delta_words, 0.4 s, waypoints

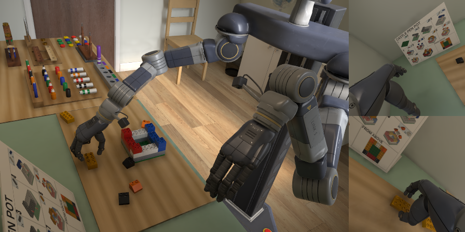R -209 667 717, 0 100 0, -88 0 -48, 45, tips 15 17 124, 24 76 125, 6 77 125, -10 40 66, -21 40 59. L 170 430 431, 0 100 0, 74 0 67, 96, tips 15 12 123, 21 -106 124, 4 -106 125, -13 -107 122, -28 -104 102. Base. Camera 718, 7 55 83, 99 -12 0

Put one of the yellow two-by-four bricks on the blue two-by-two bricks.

R left 1 down 20 away 1 tipaway 0 close 11t500507500i500493500m500494500r500500500l499500500 L right 0 B500500500
